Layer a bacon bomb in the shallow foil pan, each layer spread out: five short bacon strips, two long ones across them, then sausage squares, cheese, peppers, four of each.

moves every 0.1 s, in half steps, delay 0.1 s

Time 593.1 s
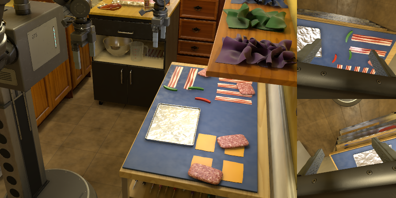C531 R440651567500600500532500595110e391556527 L514665654500600500532500595110e471586699

hold
R500504500 L500504500
R500518500e500518500 L500518500e500518500
R500534500e498536501 L500534500e500536500
R500548500e500546500 L500548500e500548500
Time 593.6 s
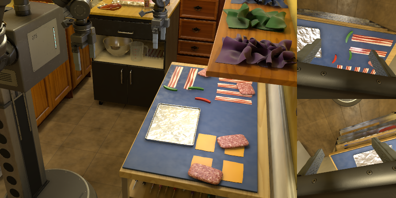C531 R440654567500600500532500595110e392558527 L514668654500600500532500595110e471588699

R500556500e506548499 L500556500e504550503
R500550500e505546497 L500550500e503548501
R500546500e502544499 L500546500e501546502
R500540500e497542499 L500540500e500540500
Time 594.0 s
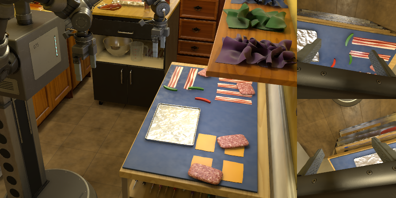C531 R441665567500600500532500595110e392568527 L514679654500600500532500595110e471598699

R497542499e498542501 L498542501e500542500
R500534500e496540500 L499534498e497538499
R500522500e492532502 L499522498e495528498
hold
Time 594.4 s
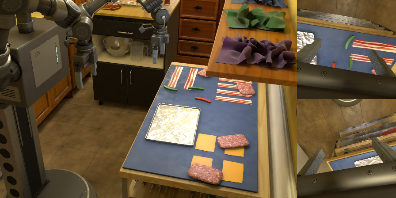C531 R440673567500600500532500595110e392576527 L514687654500600500532500595110e471607699

L498498501
hold
hold
hold
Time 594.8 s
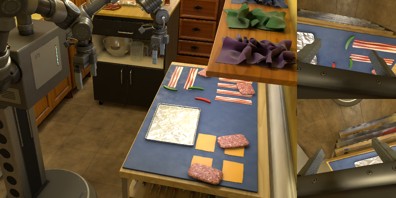C531 R440673567500600500532500595110e391578527 L514687654500600500532500595110e471608699

L485512516500506500500
L467524533500516500500
L450534552500534500500
L439540564500550500500
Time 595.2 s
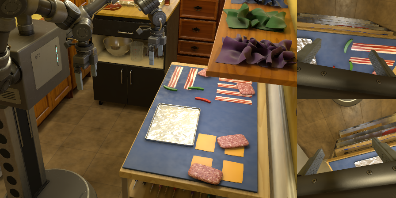C531 R440673567500600500532500595110e391578527 L509690658500600500539500592110e470609704

L435544568500560500500e471520584
L434546566500562500500e468522582
R499500498 L436544566500560500500
L437542563501556502500
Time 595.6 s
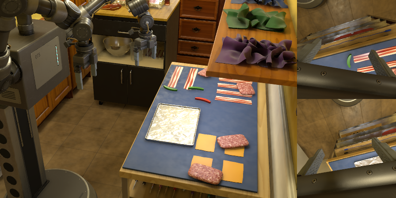C531 R440673567500600500532500595110e391578527 L496700673501600500574499567110e464614721

L450536552501538502500
L463526539501520502500
L479514521500508500500
hold
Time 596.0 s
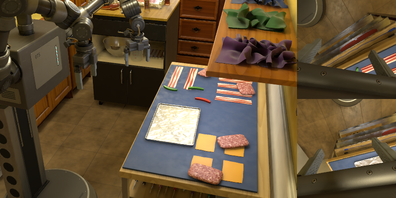C531 R440673567500600500532500595110e391578527 L486706683500600500588500548110e458621734

hold
hold
B501500501
B506500508
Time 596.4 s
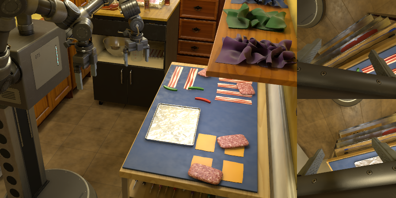C531 R440673567500600500532500595110e391578527 L486706683500600500588500547110e458621735

B517500521
L503502501 B530501536
B541502550
R510504502 L508506503 B550503561
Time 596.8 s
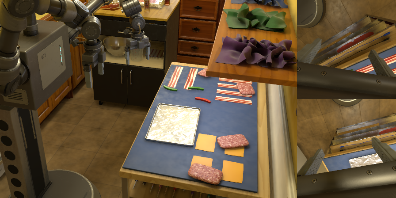C531 R451673570501600500525500597110e402578527 L488706690501600500584499554110e458621739

R506502504 B557503567
L499500503 B561504572
B561504575
R501500502 B559504573
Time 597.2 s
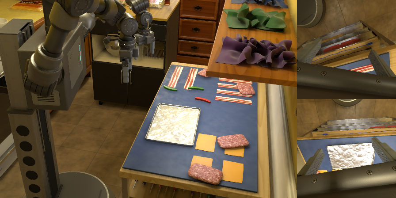C531 R484673585500600500504500600110e442578532 L495706709500600500572499570110e455621750

B554503564
B548503556
B538502545
B526501531
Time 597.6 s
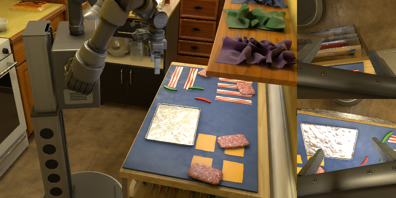C531 R510674605500600500486500599110e480578545 L499707728500600500557500582110e450621761

R494498496 L496496497500500500500 B513501515
R493498494 L497496495 B503501501
B500501487
R497498495 B500501472
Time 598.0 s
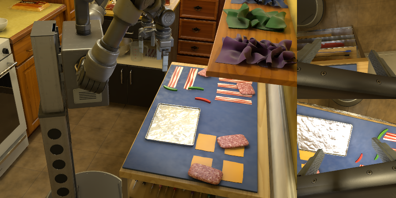C531 R515673608500600500482500598110e491578550 L499707732500600500555500584110e449621764

R503500496 L504500498 B500501458
B500501446
L503500496 B500501437
B500501429
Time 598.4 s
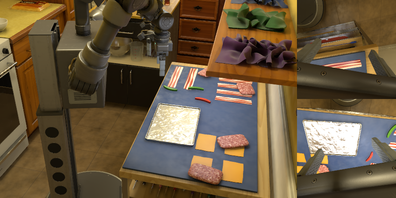C531 R514673596500600500496500600110e483578542 L514707720500600500565500576110e466621760

B500501425
R499500498 B500501424
L502500499 B500501425
B500501429
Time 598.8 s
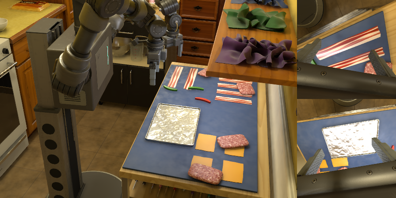C531 R506673575500600500518500598110e466578530 L535707696500600500580500560110e496621746

B501501436
B501501446
L499500503 B501501456
B500501469
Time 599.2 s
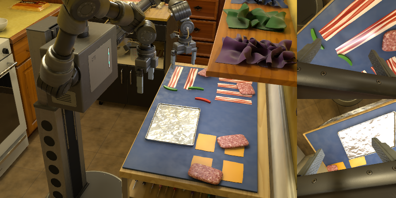C531 R498673559500600500535500594110e449578522 L547706674500600500590500544110e520621729

L500500504 B500501483
R500498504 L498500505
hold
R501500502
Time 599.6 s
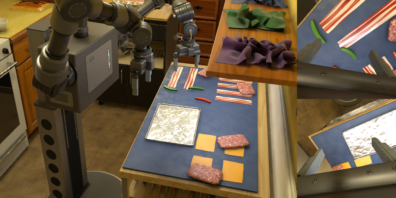C531 R495673556500600500539500592110e443578521 L549706668500600500592500540110e526621723

hold
hold
hold
hold
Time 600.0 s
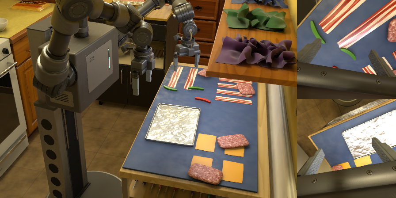C531 R495673556500600500539500592110e443578521 L550707669500600500591500540110e526621723

hold
hold
hold
R492510477500512500500e504514467 L523504511499494498460 B500500500
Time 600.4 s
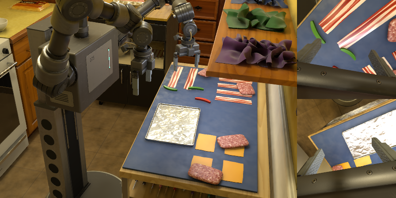C531 R495673557500600500539500592110e443578521 L550707669500600500591500540110e526621723

R484520457500526500500e509530434 L548510526498488496460
R482526442500544500500e506536424 L565516536497478495460
R483528440500558500500e501536427 L572516537498468492460
R482526442500566500500e496536431 L574516540498464490460
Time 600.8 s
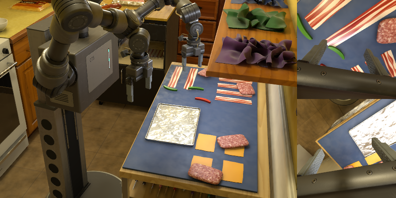C531 R492677547500600500559500580110e444583510 L560709674503600499586498551079e526624725

R480526443500568500500 L572516541495462489460
R480526443500570500500 L572518541495462489472
R480526443498570501500 L574516540493462490500e509534509
R479528441498570501500e483530450 L576516539493464490500e508534507
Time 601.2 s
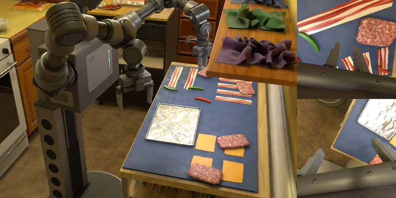C531 R488683535500600500591500542110e442590497 L575712683510599497569495572029e526629727

R481528440500568500500e483540444 L577518541493464490500e511528504
R481526440500568500500 L577518541493462490500e512532501
R481526440500570500500 L574514540491462491500e514532498
R480526443500570500500e476540454 L574516540489464492500e514530496
